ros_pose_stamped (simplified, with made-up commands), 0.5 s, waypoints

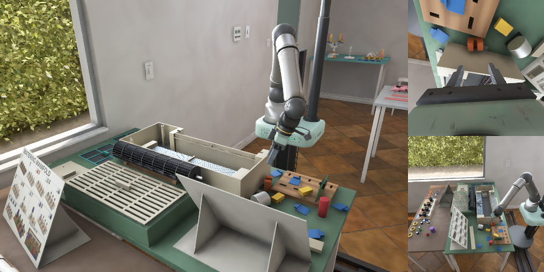R 520 165 134, 12 -32 -94, 93 36 0, 58. Base. Camera 1523 569 688, -74 -54 -40, -58 82 -2
pose: {position: {x: 0.5203, y: 0.1654, z: 0.1344}, orientation: {x: 0.557, y: 0.812, z: -0.099, w: 0.142}}
gripper: {position: 0.0585}
base: {forward: 0.0000, left: 0.0000, turn_left: 0.000}

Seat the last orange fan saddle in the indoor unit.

pose: {position: {x: 0.5214, y: 0.1654, z: 0.0755}, orientation: {x: 0.575, y: 0.799, z: -0.102, w: 0.140}}
gripper: {position: 0.0615}
base: {forward: 0.0000, left: 0.0001, turn_left: 0.000}
